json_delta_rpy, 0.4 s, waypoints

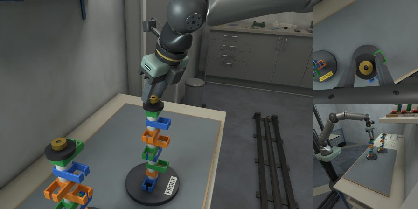R 668 242 320, 36 -19 -91, -45 -89 0, 36. Base. Camera 496 734 566, 27 -84 -46, -95 -32 2

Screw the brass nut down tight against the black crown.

{"arm": {"position": {"x": -1.7, "y": -0.3, "z": -1.7}, "rotation": {"roll": 4.8, "pitch": 9.3, "yaw": 25.0}}, "base": {"forward": 0.1, "left": 0.1, "turn_left": 0.0}}
